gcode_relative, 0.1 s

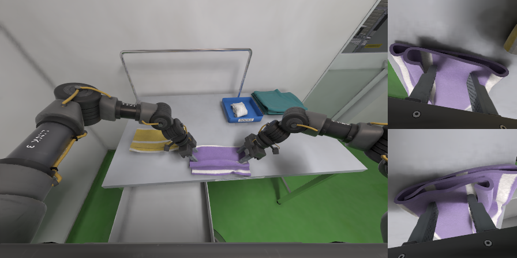R 475 -237 827, -1 46 -89, -100 3 3, 46. L 480 -8 827, -5 -45 -89, 100 -4 -4, 47. Base. Head 0 47. Camera 129 0 1402, 68 0 -73, 0 -100 0

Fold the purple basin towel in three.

T1 G91 G1 X-1.6 Y0.9 Z0.2 A0.0 B0.0 C0.0 S54.3
T2 G91 G1 X-1.5 Y0.0 Z0.9 A0.0 B0.0 C0.0 S54.1
